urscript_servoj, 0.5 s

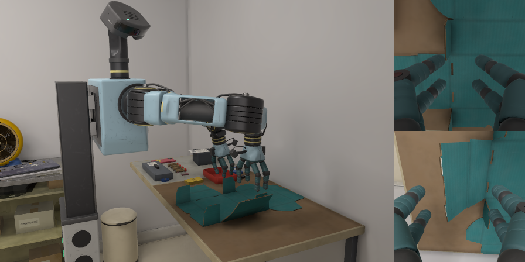R joints 87 50 -98 106 85 -81 -37, 457 -193 167, 0 -1 -100, -8 100 -1, 82, tips 19 -50 132, 19 48 133, -19 49 133, -19 -49 133. L joints 84 31 -104 94 -107 70 -17, 508 102 117, 18 1 -98, 8 -100 0, 36, tips 19 27 131, 19 -26 131, -19 -26 131, -19 26 131. Torso joints 767. Base. Camera -161 -1110 541, 40 90 -17, 91 -41 -1
servoj([1.5204, 0.8681, -1.7150, 1.8573, 1.4802, -1.4093, -0.6516]) # right
rq_move(67) # right
set_thumb([0.019, -0.050, 0.132]) # right
set_index([0.019, 0.048, 0.133]) # right
set_middle([-0.019, 0.049, 0.133]) # right
set_ring([-0.019, -0.049, 0.133]) # right
servoj([1.4732, 0.5338, -1.8182, 1.6448, -1.8650, 1.2214, -0.2926]) # left
rq_move(172) # left
set_thumb([0.019, 0.027, 0.131]) # left
set_index([0.019, -0.026, 0.131]) # left
set_middle([-0.019, -0.026, 0.131]) # left
set_ring([-0.019, 0.026, 0.131]) # left
set_torso([0.767])
set_base([0.000, 0.000, 0.0000])

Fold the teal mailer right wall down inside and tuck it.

servoj([1.4451, 0.3866, -1.7094, 1.6213, 1.4403, -1.3928, -0.3972]) # right
rq_move(40) # right
set_thumb([0.019, -0.055, 0.131]) # right
set_index([0.019, 0.055, 0.131]) # right
set_middle([-0.019, 0.055, 0.131]) # right
set_ring([-0.019, -0.056, 0.131]) # right
servoj([1.4247, 0.5182, -1.8279, 1.4884, -1.8818, 1.1429, -0.4065]) # left
rq_move(164) # left
set_thumb([0.019, 0.028, 0.131]) # left
set_index([0.019, -0.028, 0.131]) # left
set_middle([-0.019, -0.028, 0.131]) # left
set_ring([-0.019, 0.028, 0.131]) # left
set_base([0.000, 0.000, 0.0004])
